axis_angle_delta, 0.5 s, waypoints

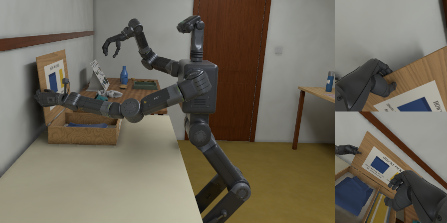R 468 -269 1278, 21 0 -98, 98 0 21, 30, tips 15 24 124, 21 69 125, 4 69 125, -13 70 122, -28 72 109. L 782 -4 1098, 44 -89 11, -89 -42 16, 9, tips 15 -35 123, 21 -58 124, 4 -61 124, -13 -59 122, -28 -65 110. Base. Camera 274 1748 1447, -8 -97 -24, -100 7 5

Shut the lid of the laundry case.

right position: 0.0 0.0 0.0; rotation: -0.94 0.27 -0.20 0.1; gripper: 3.0; thumb: 0.0 0.0 0.0; index: 0.0 -0.1 0.0; middle: 0.0 0.0 0.0; ring: 0.0 0.0 0.0; little: 0.0 0.0 0.0
left position: -1.9 -0.1 0.1; rotation: -0.03 -1.00 0.01 6.2; thumb: 0.0 0.0 0.0; index: 0.0 0.1 0.0; middle: 0.0 0.0 0.0; ring: 0.0 0.1 0.0; little: 0.0 0.1 0.0
base: 0.0 0.0 0.0
